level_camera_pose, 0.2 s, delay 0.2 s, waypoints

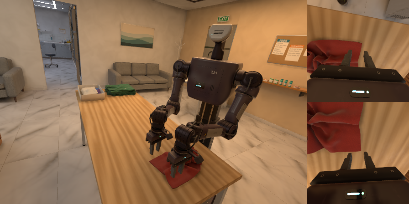R 65 536 650, 0 100 0, -74 0 -68, 36. L 165 536 512, 0 100 0, -83 0 -56, 36. Base. Camera 1423, 4 36 93, 99 -11 0
R516634413500600500426500432036 L541634378500600500417500444036 B500500500

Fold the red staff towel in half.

R516634412499600500427499432036 L541634378500600500418500443036
